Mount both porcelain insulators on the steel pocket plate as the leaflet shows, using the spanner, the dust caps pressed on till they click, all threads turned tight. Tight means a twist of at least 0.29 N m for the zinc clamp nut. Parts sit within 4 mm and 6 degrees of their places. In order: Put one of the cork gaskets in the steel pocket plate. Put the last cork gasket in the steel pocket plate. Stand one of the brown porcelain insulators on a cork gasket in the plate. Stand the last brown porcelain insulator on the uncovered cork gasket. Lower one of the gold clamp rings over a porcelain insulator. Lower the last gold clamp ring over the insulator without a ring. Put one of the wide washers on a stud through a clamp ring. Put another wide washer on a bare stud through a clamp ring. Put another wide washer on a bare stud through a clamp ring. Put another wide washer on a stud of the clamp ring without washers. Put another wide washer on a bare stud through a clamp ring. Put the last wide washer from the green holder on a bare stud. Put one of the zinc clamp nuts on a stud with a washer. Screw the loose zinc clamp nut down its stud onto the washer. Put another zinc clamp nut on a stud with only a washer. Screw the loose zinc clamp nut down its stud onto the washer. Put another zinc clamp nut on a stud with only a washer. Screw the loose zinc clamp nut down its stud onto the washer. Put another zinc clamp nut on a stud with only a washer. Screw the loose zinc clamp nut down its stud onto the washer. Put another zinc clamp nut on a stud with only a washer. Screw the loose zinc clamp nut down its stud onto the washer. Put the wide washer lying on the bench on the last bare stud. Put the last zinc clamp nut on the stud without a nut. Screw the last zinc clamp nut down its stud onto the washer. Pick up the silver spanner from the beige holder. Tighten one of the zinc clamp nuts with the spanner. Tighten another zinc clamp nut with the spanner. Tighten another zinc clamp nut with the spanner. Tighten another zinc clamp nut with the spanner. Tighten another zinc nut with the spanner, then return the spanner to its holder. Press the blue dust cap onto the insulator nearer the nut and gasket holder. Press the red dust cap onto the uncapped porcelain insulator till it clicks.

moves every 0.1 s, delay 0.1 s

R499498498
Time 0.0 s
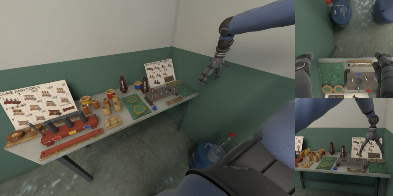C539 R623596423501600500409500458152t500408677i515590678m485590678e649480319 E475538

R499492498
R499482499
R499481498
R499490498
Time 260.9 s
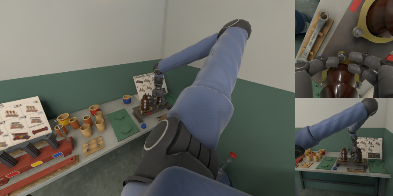C533 R523643442501600502412500548023t500475659i515521660m485521660e597501380 E432532

R489500491497504501500
R484500492499508500500t500504499
R482501499t500506499
R482501504t500508498
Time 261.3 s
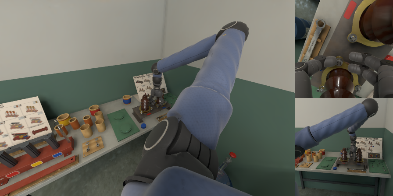C532 R518643440501600500416500554028t500470661i515521660m485521660e596503383 E432532

R485501499500501501500t500511496
R492500491500502501500t500512496
R506500478t500503499
R518497473t500498501
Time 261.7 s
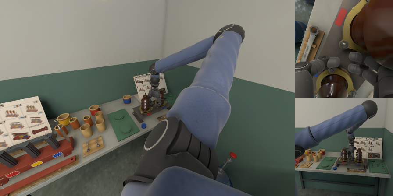C533 R517644435500600500417500556016t500482658i515521660m485521660e597503381 E432532

R520496478
R514498489t500497500
R507500504
R503500515500499500500t500499500
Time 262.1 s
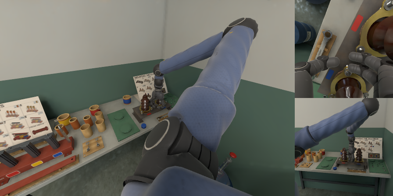C532 R523643432499600500417499556020t500478658i515521660m485520660e600500377 E432532

R505499516500497499500
R511499515500495499500
R506499511500494500500
R500498508500495500500
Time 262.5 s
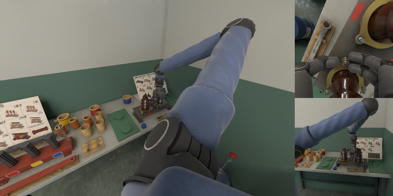C533 R525643438500600500413500549021t500478659i515521660m485521660e599500378 E432532

R498498505
R499498501501499500500
hold
R500498499
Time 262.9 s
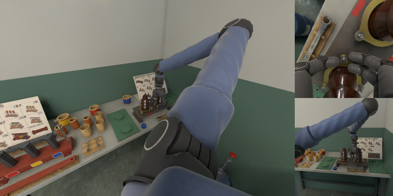C533 R524643439500600500412500547020t500478659i515521660m485521660e598500379 E432532

hold
hold
R499498505502500499500
R498498510503500498500
R495499503501500500500
